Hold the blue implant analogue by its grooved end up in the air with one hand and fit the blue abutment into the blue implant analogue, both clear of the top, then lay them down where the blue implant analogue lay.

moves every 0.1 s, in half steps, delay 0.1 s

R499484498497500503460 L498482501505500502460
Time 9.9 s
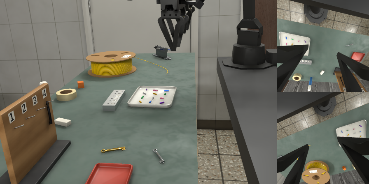C519 R535534491502600501483501401066 L520534421501600498483498402066

R497488493492488508460 L498486510505496502460
R495496483488470516460 L496490521508488503467
R486514469479440531483 L492500541512476503500
R478532455473410547500 L486512561516464502500
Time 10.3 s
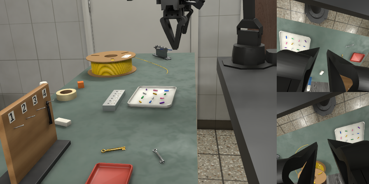C519 R534536490499600499492499400016 L520534422501600499486499401018

R476542445471390563500 L482522574518456501500
R476546445476380574500 L480528579520452500500
R484538450482382582500 L480530579520450500500
R492526458488384591500 L481530581519452498500
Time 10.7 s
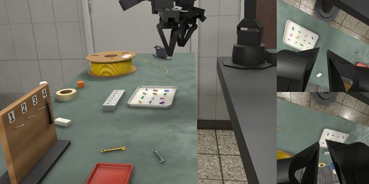C519 R530546483476594478553494415016 L517541432501600506512506401018

R503512468495390596500 L483530580519452498500
R513500479501396605500 L484532577519454498500
R525488491494420599500 L483534575518456496500
R538480501477452585500 L481538574518458496500
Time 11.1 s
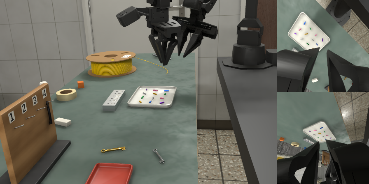C519 R530552478453576455587532462016 L514549442501599513539512409018

R550468513475462581500 L479540571518462496500
R554456528489458597500 L479538566516466497500
R571444541508452617500 L483534560514472498500
R584438555518454630500 L489528553513480499500
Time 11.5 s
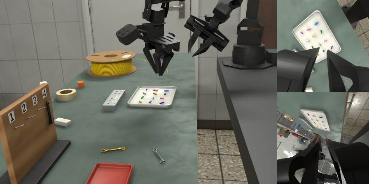C519 R538550481438546436570569482016 L511558452501598519558515420018

R586438565521464626500 L493518543511488500500
R584444566519476612500 L494508531
R568452555514486586500 L495496524
R548464540506492558500 L497486517506498504500
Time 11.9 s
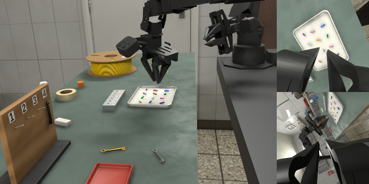C519 R550543490433513427513599505016 L510565456501598521564516425018

R527474527503498536500
hold
L499476513
hold
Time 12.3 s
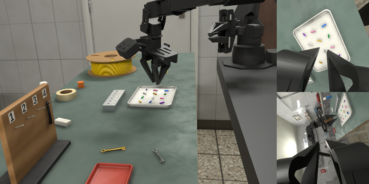C519 R555540495433502426494599509016 L509566457500598521565516425018

hold
R504488498497498503500 L503478516506508504500
L508478523508520508500
L516478537511542510500
L525476550514564516500
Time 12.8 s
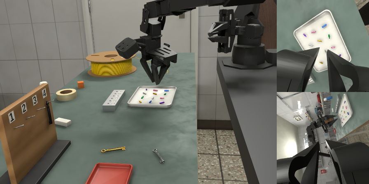C519 R555540495433502426493599509016 L509566457500598521562517424018

L529480561515578519500
L535486563516584521500
L535496559515580519500
L532506552512568517500
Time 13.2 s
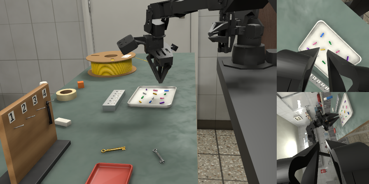C519 R555540495433502426493599509016 L513566463502597525527524407018

L524508540509548511500
L514506527505528506500
L505496517
L501486513
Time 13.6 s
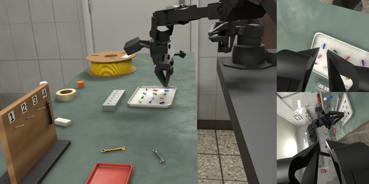C519 R555540495433502426493599509016 L517571468504596527495527404018

hold
hold
L490482511
L481488511
L478488510
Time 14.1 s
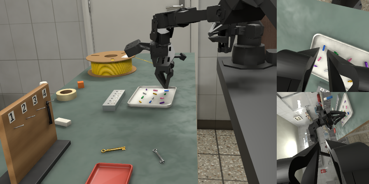C519 R555540495433502426493599509016 L517573468505596526494526404018

hold
hold
hold
L489482509505500502494
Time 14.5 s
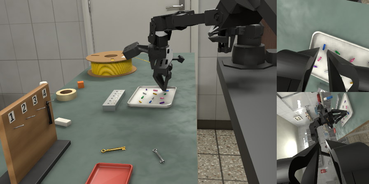C519 R555540495433502426493599509016 L516574469505596526493526404018

L490488511
L490490511
hold
hold
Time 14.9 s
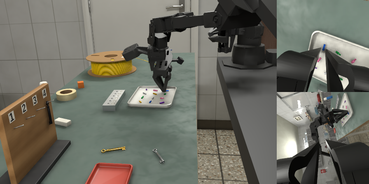C519 R555540495433502426493599509016 L516576469505596526493526404012

hold
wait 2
L491480509506500504496
hold
hold
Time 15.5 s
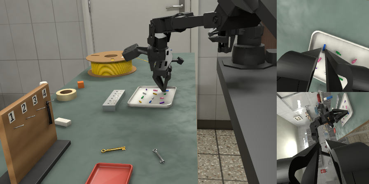C519 R555540495433502426493599509016 L516576469505596526493526404006

hold
L494478505505500502494
hold
hold
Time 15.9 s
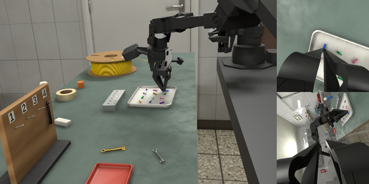C519 R555540495433502426493599509016 L515576469505596526493527404003

hold
L492454508509500505500
L492434508511500506500
L492420506511498506500
L493406503512494508500
L493378494511478506500
R497490497496500502494 L496354480512460503500
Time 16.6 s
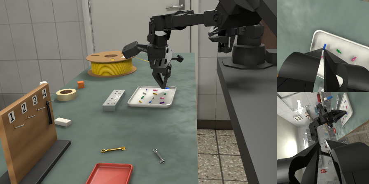C519 R555540495433502426493599509016 L515573469504596527494527404003

R483488486 L501338462509438500500
R464486468496502500500 L507334447508422499500
R432480441496504500500 L508348435505408498500
R410476415 L511364432503404497500
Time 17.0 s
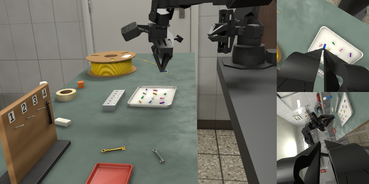C519 R554540493433502425493599509009 L514557464496596528524528407003

R394474400 L513386440504412498500
R388476397495504502500 L514408452502426499500
R387480395 L517434475503448501500
R393486397 L519458494503468503500
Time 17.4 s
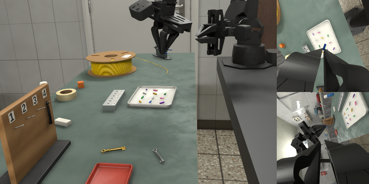C519 R540539480432503426494599509009 L515543454486597521568525431003

R405492409494502501500 L516466506
R420496424
R441494445
R457490462 L502466505
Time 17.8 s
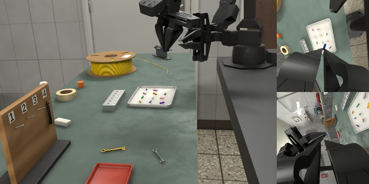C519 R526540465432503427495600508009 L517542453484597518577524441003

R474482476495500504500
R488476488
hold
hold
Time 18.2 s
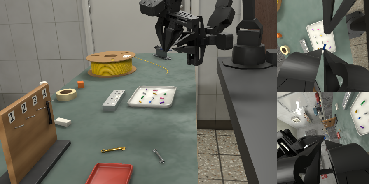C519 R521541461432503427495600508009 L517542453484597517577524441003

hold
L514462516
L524458524
L528460529
L525470526505502502500
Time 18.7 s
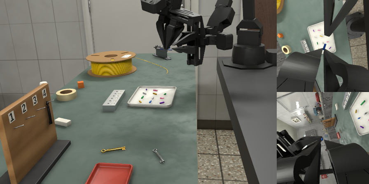C519 R521541461432503427495600508009 L518540454483597518577524442003

hold
hold
hold
R492474492 L494478505
R491474489 L488478503
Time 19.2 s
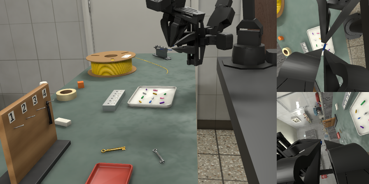C519 R521541461432503427495600508009 L521540456484597518577524441003

hold
R493476490496500506500
hold
hold
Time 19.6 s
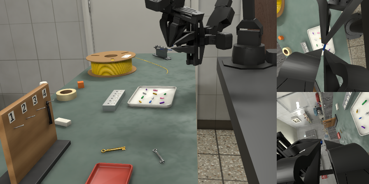C519 R521541460432503427495600508009 L520540456484597518577524441003

R494474492
R491472491
hold
hold
hold
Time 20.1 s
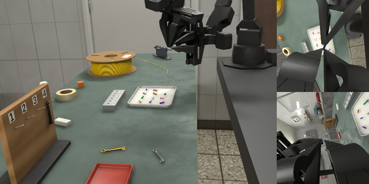C519 R520540460432503427495600508009 L520540456484597518577524441003

hold
L500476509
L505476511
hold
L507476510
hold
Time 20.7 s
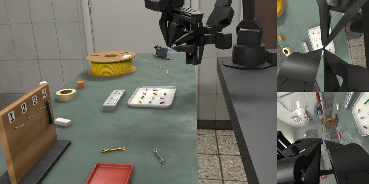C519 R520540459432502427495600508009 L520540457484597518577524441003

hold
R494476492 L505476506
L507474506
R496476491
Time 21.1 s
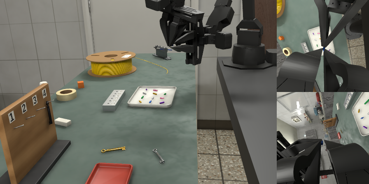C519 R520540459432502427495600508009 L520539457484597518577524441003

hold
L506472504
hold
hold
L500470500
L494468496
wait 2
L492468497
R501480493
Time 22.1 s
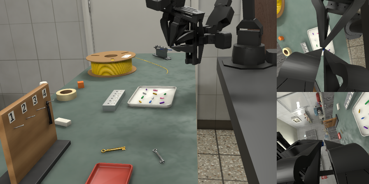C519 R520540459432502427495600508009 L521539457484597518577524441003

L490468498
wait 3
R501480493495500504491
hold
hold
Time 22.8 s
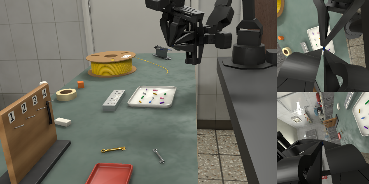C519 R520540459431502427495600508003 L521539456484597517577523441003

hold
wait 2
L494468501508498503515
hold
hold
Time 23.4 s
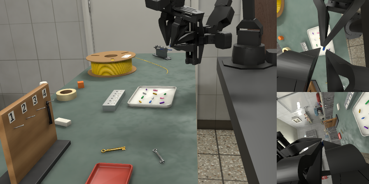C519 R520540459431502427495600508003 L521539456484597517577523441018

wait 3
R508478503 L486470493507498501500
R518472520495500504500 L473470484509496500500
R540470546 L453500473506488495500
R563466573494500507500 L429548464501476487500
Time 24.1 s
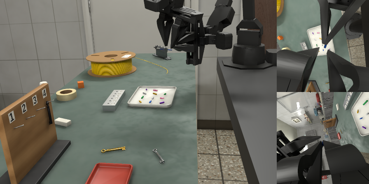C519 R521541461431503427495600509003 L519541456485597518578523441018

R573468586 L418588458497466479500
R572476582496500506500 L419620455491460475500
R561480567 L434630459489464474500
R543482548 L457612471490472478500
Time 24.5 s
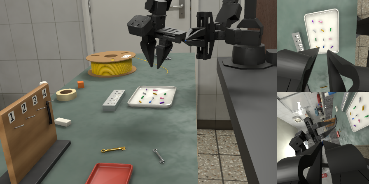C519 R532539473431502427494599508003 L508556450493599512588512455018

R528482529 L477584484493482484500
R514484511 L490556493493490490500
R507484501 L497532497
R505484498497498503500
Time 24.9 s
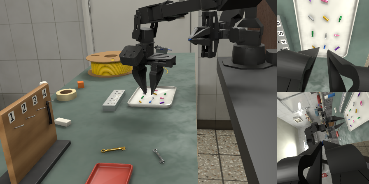C519 R536540477431502428494599508003 L504571446502600505593500463018

hold
hold
hold
R502484499 L493490499
L490494493
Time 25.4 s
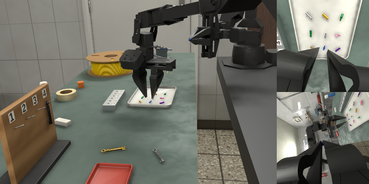C519 R536540477431502427494599509003 L504573446502600504593500463018

hold
hold
hold
hold
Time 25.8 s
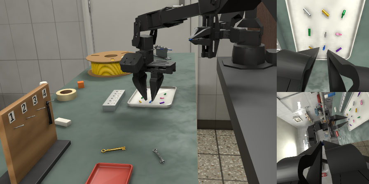C519 R536540477432502427494599509003 L504575445503600504593499464018

L494478501505498502494
L493478499
hold
hold
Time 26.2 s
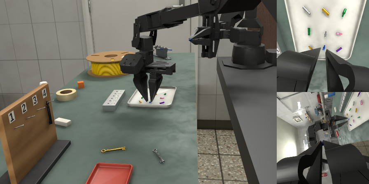C519 R536540477432502427494599509003 L504576445503600503593499464012

hold
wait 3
L493480503
L495488502
hold
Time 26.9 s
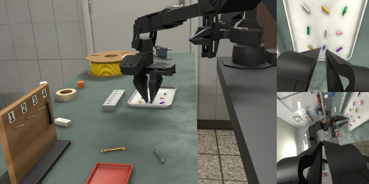C519 R536540477432502427494599509003 L504576445503600503593498464012

L495484502
hold
hold
L495484502503500503496
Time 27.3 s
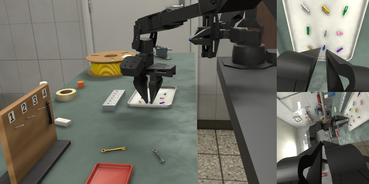C519 R536540477432502427494599509003 L504577445503600504593499464013

hold
hold
hold
L495484502503500503492
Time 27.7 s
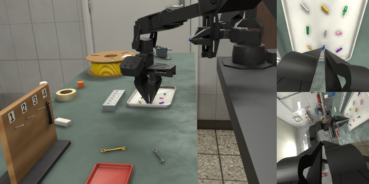C519 R536540477432502427494599509003 L504577445503600504593499464008

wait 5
L494464507507500506500
L496444511510500507500
L497430512512502508500
L498414516514504511500
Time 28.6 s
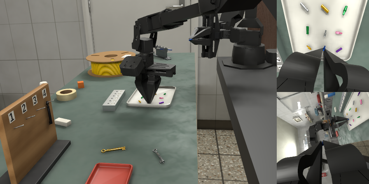C519 R536540477432502427494599509003 L504576445502600504593499464003

L503384516516508517500
R498482496 L508360518518514520500
R488482483 L520340520518520525500
R471482465 L530334517517526528500
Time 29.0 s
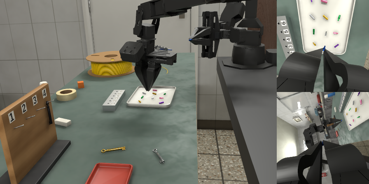C519 R536540477432502427494599509003 L504565446497600509592506461003

R445480435495500502500 L539336520513530529500
R427478414 L545340522510532533500
R423476412494500501500 L547356523509528529500
R429478420 L547380523507524525500
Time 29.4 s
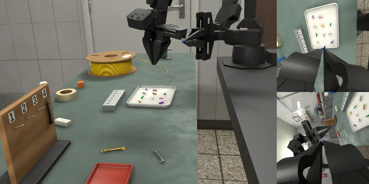C519 R529539468432502427494599509003 L510547447486598512583518448003

R447480440 L538420520505516517500
R462482460 L526456519502508510500
R478480479 L515470515
R485478491494502505500
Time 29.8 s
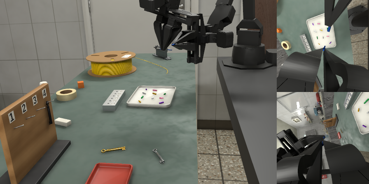C519 R521540460432503427495600508003 L516540450480597512577523441003

hold
hold
hold
R494476496495500504500
hold
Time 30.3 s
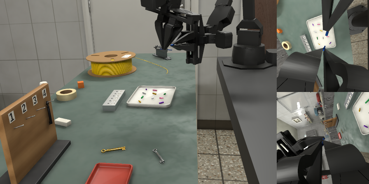C519 R520540459431502427495600508003 L516540450480597512577523441003

hold
L503478512504498505500
R493476499 L507478516501498506500
L511478524499496507500
L515476528499498507500
L516476526
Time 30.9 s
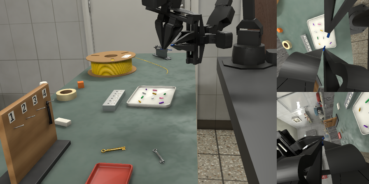C519 R521540459432502427495600508003 L516540451478597510578523441003

L513474518
L505470511506498504500
L500464504
L497464503
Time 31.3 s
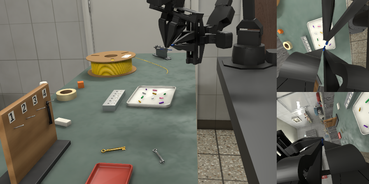C519 R521540459432502427495600508003 L518540454477597508577523441003

L497468503508500503500
hold
hold
R493462499 L503474503
